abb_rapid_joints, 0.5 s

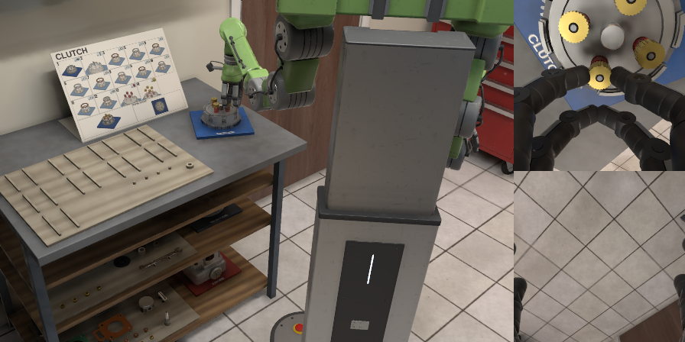R joints 20 -32 52 99 105 165 -5, 350 -297 85, 0 0 -100, 0 100 0, 126, tips 18 -74 147, 18 74 147, -18 74 147, -18 -74 147. L joints 25 16 33 62 121 146 -93, 532 403 96, -1 0 -100, 98 -18 -1, 13, tips 18 14 146, 18 -15 145, -18 -6 145, -18 4 146. Torso joints 747. Base. Camera -1206 246 976, 83 3 -55, 6 -100 3
T_ROB_R: MoveAbsJ [20.4,-32.4,51.8,98.8,105.1,164.6,-5.3], vmax, fine, tool0;
T_ROB_R: g_MoveTo 126.1;
T_ROB_R: Set_thumb [18.4,-73.8,146.7];
T_ROB_R: Set_index [18.4,73.7,146.7];
T_ROB_R: Set_middle [-18.4,73.7,146.7];
T_ROB_R: Set_ring [-18.4,-73.6,146.7];
T_ROB_L: MoveAbsJ [24.5,16.5,33.0,62.1,121.4,146.0,-93.3], vmax, fine, tool0;
T_ROB_L: g_MoveTo 13.0;
T_ROB_L: Set_thumb [18.2,14.4,145.7];
T_ROB_L: Set_index [18.4,-14.5,145.5];
T_ROB_L: Set_middle [-18.4,-5.7,145.5];
T_ROB_L: Set_ring [-18.4,3.9,145.6];
Set_torso [746.9];
Set_base [0.0,0.0,0.0];

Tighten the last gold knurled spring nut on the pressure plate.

T_ROB_R: MoveAbsJ [20.4,-32.4,51.8,98.9,105.1,164.6,-5.3], vmax, fine, tool0;
T_ROB_L: MoveAbsJ [25.0,13.7,36.9,60.7,122.5,144.5,-110.3], vmax, fine, tool0;
T_ROB_L: g_MoveTo 0.0;
T_ROB_L: Set_thumb [18.4,-8.4,134.0];
T_ROB_L: Set_index [18.4,17.5,127.8];
T_ROB_L: Set_middle [-18.4,25.7,124.1];
T_ROB_L: Set_ring [-18.4,-28.1,123.2];
Set_base [0.0,0.1,0.0];
